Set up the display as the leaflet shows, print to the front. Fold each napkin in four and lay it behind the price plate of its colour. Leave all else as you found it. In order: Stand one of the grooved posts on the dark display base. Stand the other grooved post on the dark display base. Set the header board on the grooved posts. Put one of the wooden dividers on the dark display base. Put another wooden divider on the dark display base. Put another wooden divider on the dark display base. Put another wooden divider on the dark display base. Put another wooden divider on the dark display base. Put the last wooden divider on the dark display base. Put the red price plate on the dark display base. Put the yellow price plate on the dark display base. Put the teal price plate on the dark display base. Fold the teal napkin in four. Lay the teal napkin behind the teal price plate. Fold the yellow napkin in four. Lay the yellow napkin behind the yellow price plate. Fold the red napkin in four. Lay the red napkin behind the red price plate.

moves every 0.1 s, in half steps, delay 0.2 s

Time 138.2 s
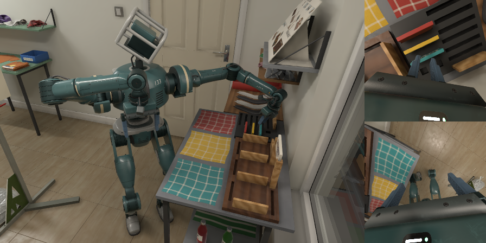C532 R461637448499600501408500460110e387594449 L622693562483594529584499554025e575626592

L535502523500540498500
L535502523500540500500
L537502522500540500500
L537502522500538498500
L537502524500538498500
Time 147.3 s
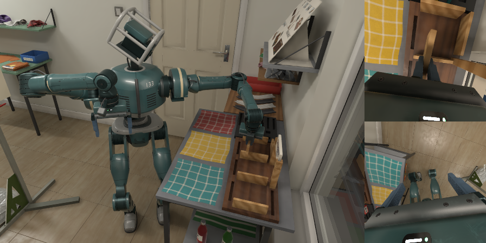C532 R432637446500600501402500482110e363594462 L588689501515593532592499461011e577628560

B500491434
B499491431
B499491428
B499490425
B499490422
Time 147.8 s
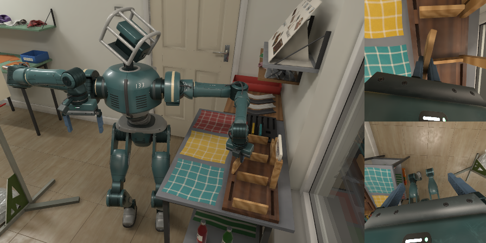C532 R403637451500600501400500506110e340594482 L567689468522593528580499441011e571628529

B499489418
B499489417
B499489416
B499489414
B499489413
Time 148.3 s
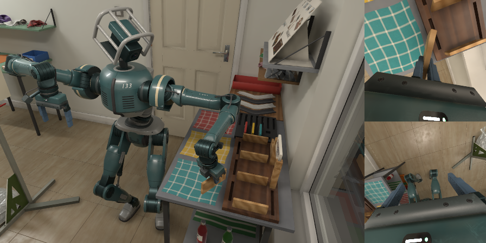C532 R371637466500600501406500535110e320594514 L533689435529593520560499420011e554628493

B498488411
B498488411
B499488410
B499489410
B499489410
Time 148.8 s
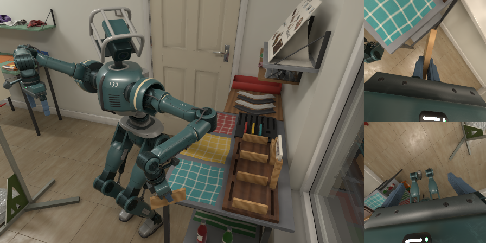C532 R342637493501600501422500563110e309594555 L485689412534593510531499405011e524628460

B498488412
B499488413
B499489414
B499489414
B498489416
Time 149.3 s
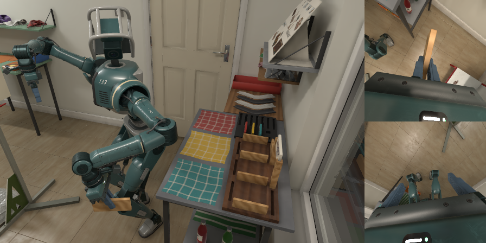C532 R322637528501600501446500584110e311594597 L432689405536593499499499400011e485628438

B499489419
B499490421
B499490424
B499490426
B499491430
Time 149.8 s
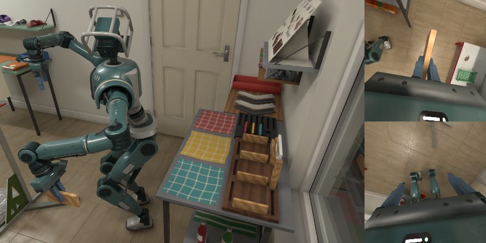C532 R316637564501600500474500597110e325594634 L384689414534593488470499405011e444628430

B499492434
B499492437
B500492441
B500493445
B499493450
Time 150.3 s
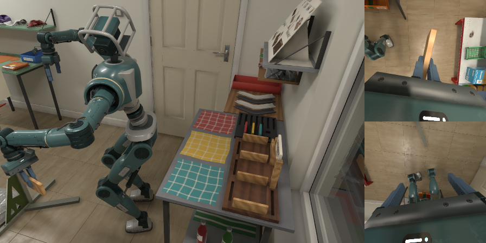C532 R319637595501600500498500600110e346594660 L348689432530593480447499415011e409628433

B499494455
B500494459
B500495463
B500496468
B500497473
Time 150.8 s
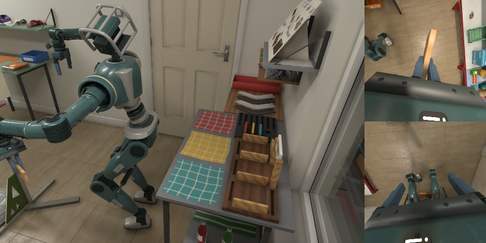C532 R325637615501600500515500599110e363594675 L326689450526593475433499425011e385628441

B500498479
B500498484
B500498489
hold
hold
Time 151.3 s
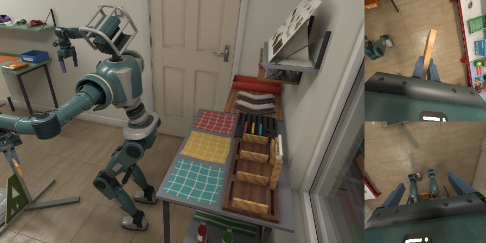C532 R329637624501600500524500597110e373594682 L317689459524593473427499431011e373628446

hold
hold
hold
hold
B500501503
B501502508
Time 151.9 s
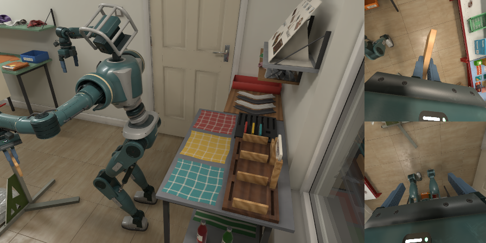C532 R329637625501600500524500597110e374594682 L316689460523593473427499432011e372628447

B502503515
B502504521
B503505526
B503507531
B504508537
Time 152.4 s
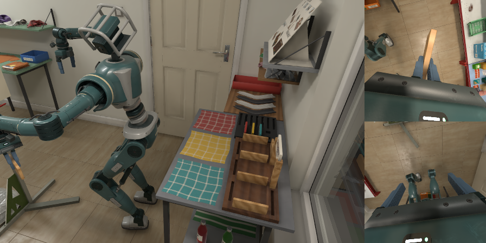C532 R326637619501600500519500598110e369594680 L321689454525593475430499428011e376628444

B504509543
B505510548
B505511552
B506512556
B506513562
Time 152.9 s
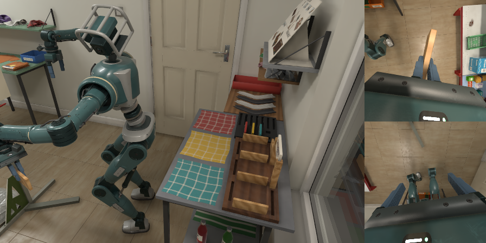C532 R317637600501600500504500600110e352594668 L337689436528594479442499418011e392628435

B506514566
B507515570
B507515572
B507516576
B507517579
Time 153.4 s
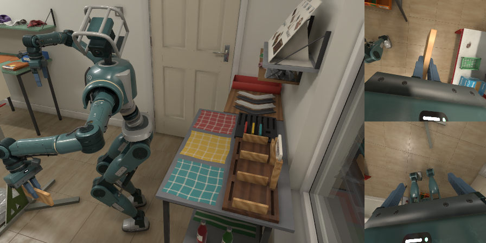C532 R309637569501600500481500598110e328594643 L367689414532594486463499407011e420628426

B508518582
B508518584
B508518585
B508518587
B508519588
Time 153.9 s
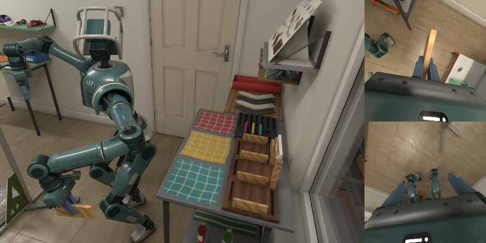C532 R310637528501600501453500588110e307594606 L410689397535594496492499400011e457628424

B508519588
B508519589
B508519589
B508519588
B508519587
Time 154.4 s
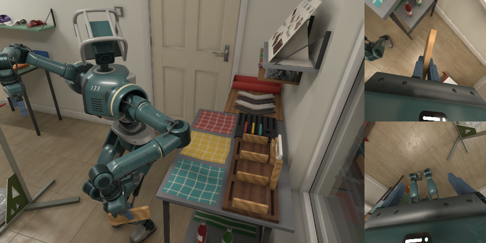C532 R325637486501600501427500569110e297594559 L462689394535594507524499403011e497628435

B508518586
B508518585
B508517582
B508517580
B508517578
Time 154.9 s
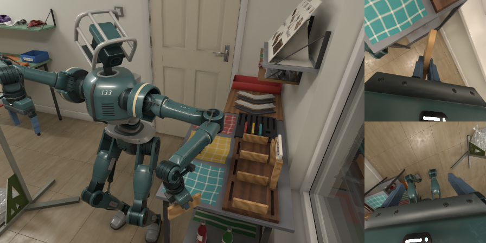C532 R351637452500600501409500542110e302594512 L510689407531594518553499415011e531628457

B507516574
B506515571
B506514567
B506513562
B506512559
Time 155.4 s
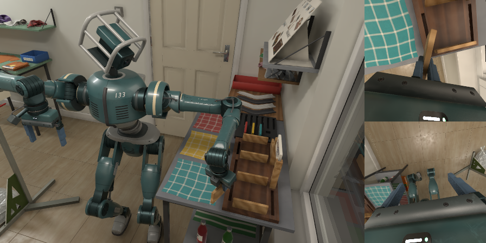C532 R382637430500600501401500516110e319594473 L547689430525594525574499433011e554628485

B506511554
B505511550
B505510544
B504508540
B503507533
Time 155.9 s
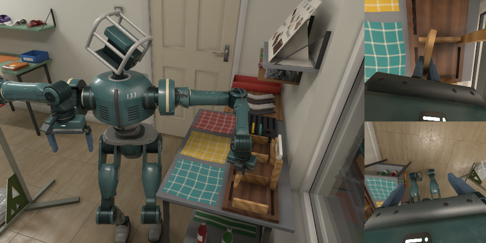C532 R407637419500600501400500496110e338594449 L569689453519594530586499449011e565628509

B503506528
B503505522
B502503517
B501502511
hold
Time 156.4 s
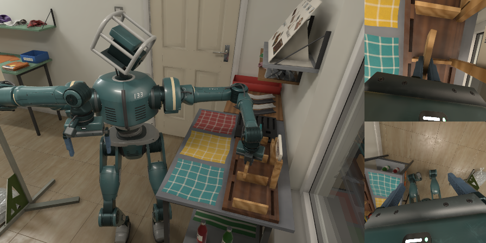C532 R422637416499600501401500485110e351594437 L579689467516594532591499459011e570628523

hold
hold
hold
hold
L500500490
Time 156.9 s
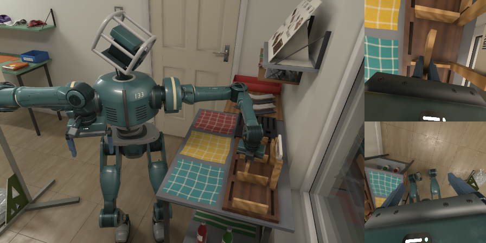C532 R423637416500600501401500484110e353594435 L580689469515593532592499460011e570628525

L499500478500498500500
L497500456500496500500
L497500439500494500500
L497502427500494500500
L496502425500494500500
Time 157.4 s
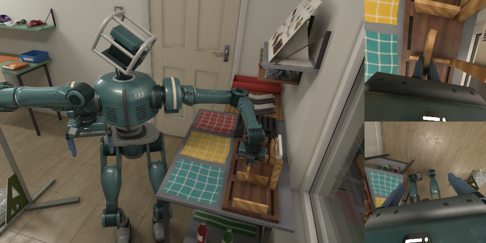C532 R424637416500600501401500484110e353594435 L579689462514594532592499462011e570633521

L496502423500494498500e485538419
L498500423500494498500e483516422
L507498427500494498500e482504426
L517502437500496500500e482498434
L534504450500498500500e484488446
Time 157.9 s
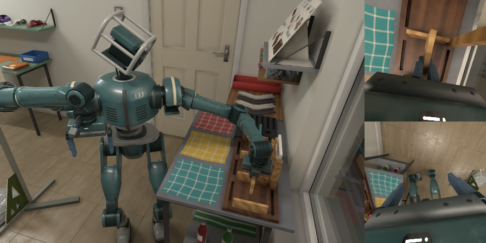C532 R424637416500600501401500484110e353594435 L579690443512593533595499468011e567645501

L551504463e487482456
L563506470498500498500
L567512478
L561524489
L551536497
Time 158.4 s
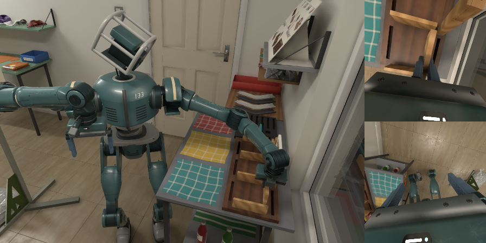C532 R424637416500600501401500484110e353594435 L591691431512593534595499469011e563642486

L536552507
L521558510
L510548508
L503532505
L500514502
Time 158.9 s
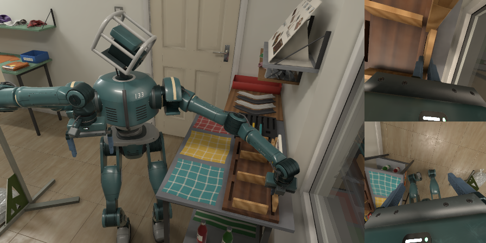C532 R424637416500600501401500484110e353594435 L601702432512593534595499469011e560644480

L500504500500498500500
L500500500
hold
hold
L500502502498500500500
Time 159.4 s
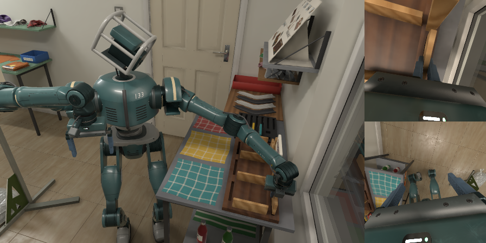C532 R424637416500600501401500484110e353594435 L601705432512593534595499470011e559646480

L499506504
L499510504
L498510500
L500510498
L500510498500500498500
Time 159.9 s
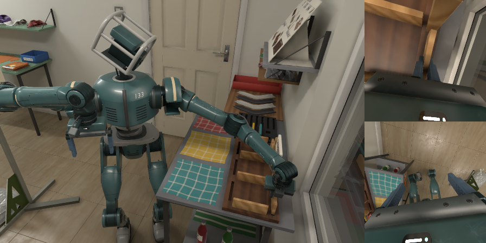C532 R424637416500600501401500484110e353594435 L601707433512594533595499470011e560647481

L500510500
L500508502
L500508500
L500510500
L500510500
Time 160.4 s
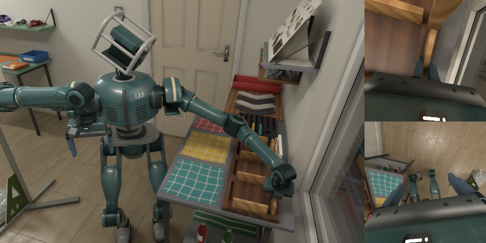C532 R424637416500600501401500484110e353594435 L601709433513594533595498470011e559648481

L500510500
L500508500
L500500500
hold
hold
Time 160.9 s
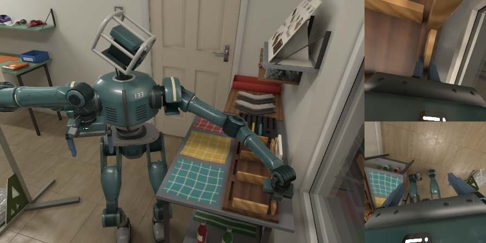C532 R423637416500600501401500484110e353594435 L601711433513594533595498470011e559648480

hold
hold
hold
L500500500500500500514
hold
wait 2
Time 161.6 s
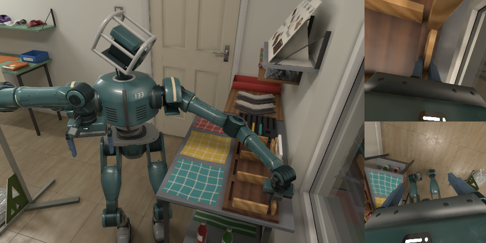C532 R424637416500600501401500484110e353594435 L601711433512594533595498470018e559648481

hold
hold
L500488498
L498474498
L494452499
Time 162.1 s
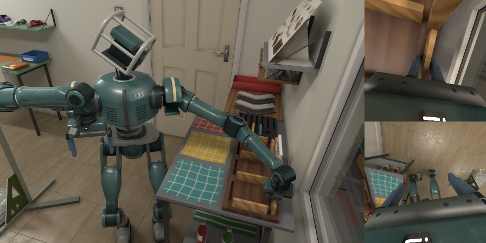C532 R424637416500600501401500484110e353594435 L601711433512594533595498470025e559648481

L484440501
L465444507
L447458519502500502503
L431474531
L422484539
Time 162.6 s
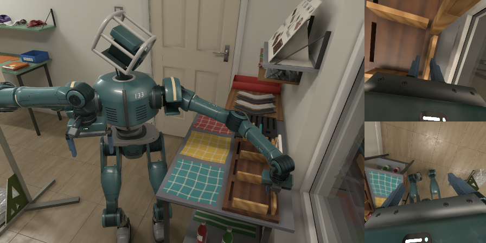C532 R424637416500600501401500484110e353594435 L595698434513594532595497470025e562644485

L424490549
L438492556
L462496569498498502500
L484498579497498503500
L502500587495500503500
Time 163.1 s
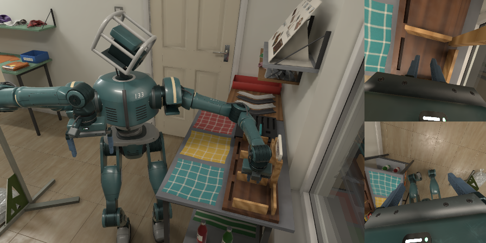C532 R424637416500600501401500484110e353594435 L578694445513594532595497469028e568642500

L509500592495500503500
L512500594497498505500
L513500591497498505500
L514500593495500503500
L514500593494500501500
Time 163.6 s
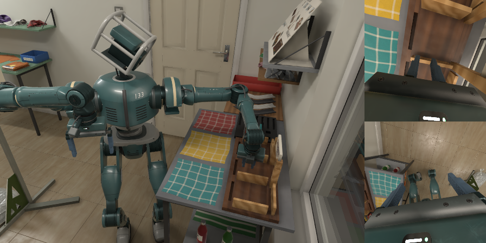C532 R424637416500600501401500484110e353594435 L579694469511595529595498470028e570629524

L514498593494500501500e467436576
L513498591495500503500
L514500593495500503500
L514500593497498503500
L513500591496498501500
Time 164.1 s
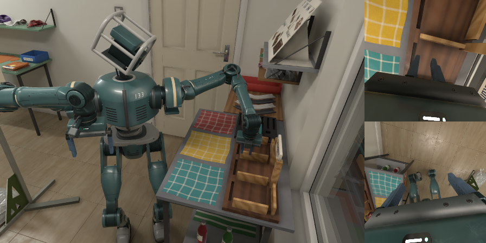C532 R424637416500600501401500484110e353594435 L582693493509597524595499469028e563612545

L515500591496500501500e453468557
L519502592496500501500
L523506589
L525510591
L527510588500500500500
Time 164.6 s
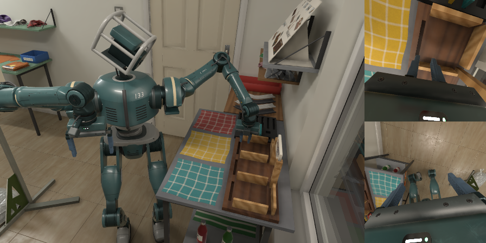C532 R424637416500600501401500484110e353594435 L587694518507598520595499470028e551601560

L527510590e472500531
L527512588e474506530
L527512590
L529510590
L528510586
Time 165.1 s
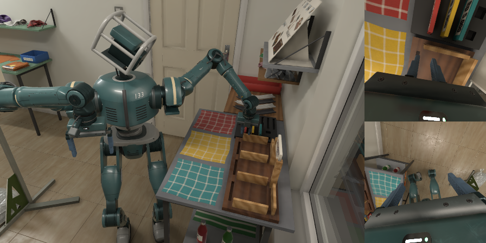C532 R424637416500600501401500484110e353594435 L593697541507598520595499470028e543600568

L525510579500500498500
L519508559
L512504536
L506502517
hold
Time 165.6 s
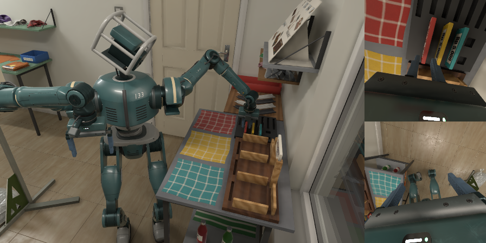C532 R424637416500600501401500484110e353594435 L599699561507598520595499470028e539602573

hold
hold
L501502504
L502508508
L505516515
L509522523e502522508
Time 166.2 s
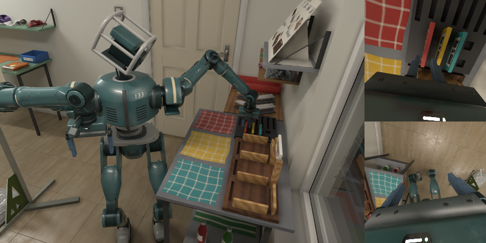C532 R424637416500600501401500484110e353594435 L600699563507598520595499470028e539602573

L509528525
L509532525
L506532519
L505530515
L504524509
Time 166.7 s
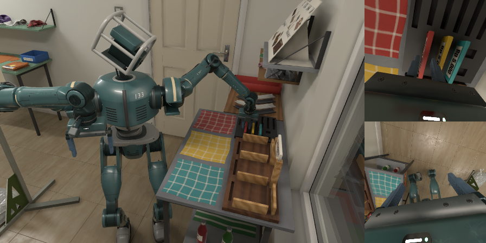C532 R424637416500600501401500484110e353594435 L602706569507598520595499470028e540608574

L501516506
L501508504
hold
hold
hold
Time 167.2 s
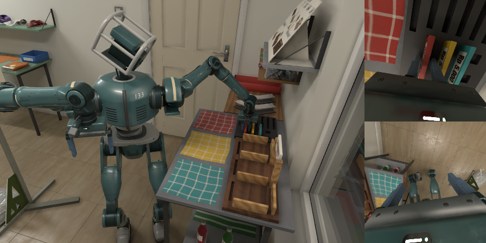C532 R424637416500600501401500484110e353594435 L602711571507598520595499470028e542611574

L500500500500502500472
hold
hold
hold
hold
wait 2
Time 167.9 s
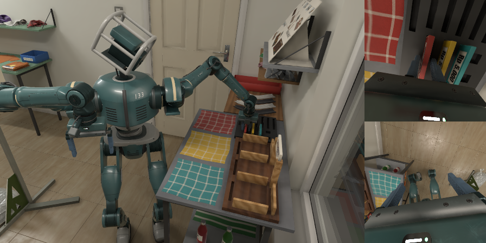C532 R424637416500600501401500484110e353594435 L602711571507598520595499469025e542611574

hold
hold
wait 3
L500494500
L500488500
L500476500
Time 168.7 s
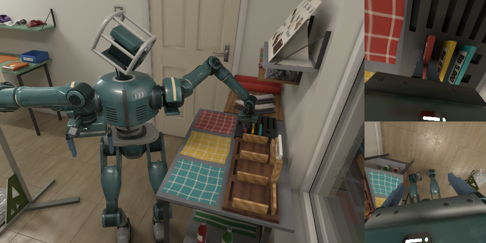C532 R424637416500600501401500484110e353594435 L602711571507598520595499469011e542611574

L500468500
L500462500
L498460500
L498458500
L498458500
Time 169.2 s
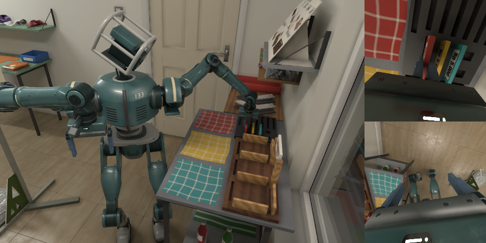C532 R424637416500600501401500484110e353594435 L602703570508598520595499469011e539607575

L498460502e481486508
L496466501498500500500
L498474500
L500484500
L500492500
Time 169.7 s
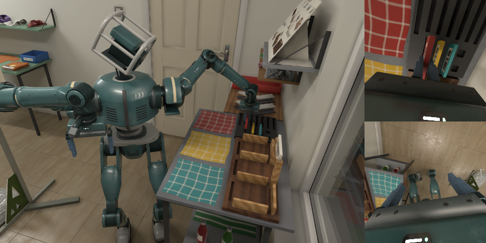C532 R424637416500600501401500484110e353594435 L602693571507598520595499469011e535603576

hold
hold
hold
L496500493
L490500482
L482498465
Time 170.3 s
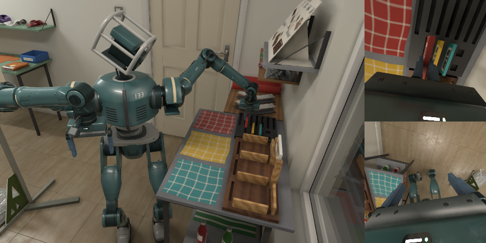C532 R424637416500600501401500484110e353594435 L602692571507598520595499469011e534602576

L475498448
L469498439
L466498436
L466496434e506486489
L467498433500500502500e510490488
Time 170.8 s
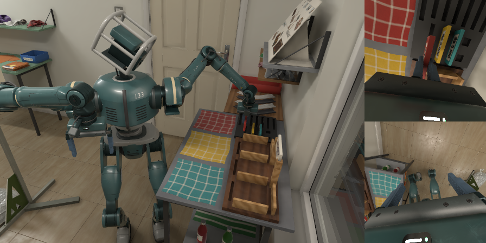C532 R424637416500600501401500484110e353594435 L596691559508598520595499469011e534598574

L469502433e513492485
L471506432e518494480
L475508432500498500500e524498479
L478514433e530504477
L482524443500500500500e532510477
